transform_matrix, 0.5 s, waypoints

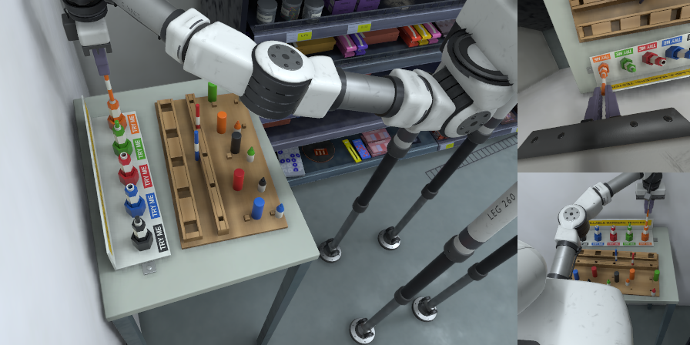R 838 -280 190, -1 1 -100, -5 100 1, 7. Base. Camera 787 392 776, -25 -52 -82, -95 28 11
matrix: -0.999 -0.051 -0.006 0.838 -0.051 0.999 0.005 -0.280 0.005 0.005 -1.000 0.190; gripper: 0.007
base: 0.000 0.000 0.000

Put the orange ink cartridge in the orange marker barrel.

matrix: -0.999 -0.052 -0.004 0.839 -0.052 0.999 0.005 -0.280 0.004 0.005 -1.000 0.127; gripper: 0.005
